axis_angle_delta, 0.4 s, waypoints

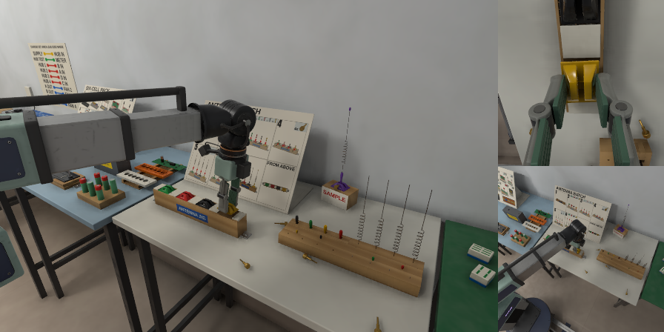R 252 630 81, -10 -7 -99, 0 100 -7, 28. Base. Camera 665 128 476, -52 75 -41, 83 56 -2

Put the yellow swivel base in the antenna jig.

position: 0.1 0.0 -0.8; rotation: 0.40 0.58 0.71 0.7; gripper: 2.2
base: 0.0 0.0 0.0
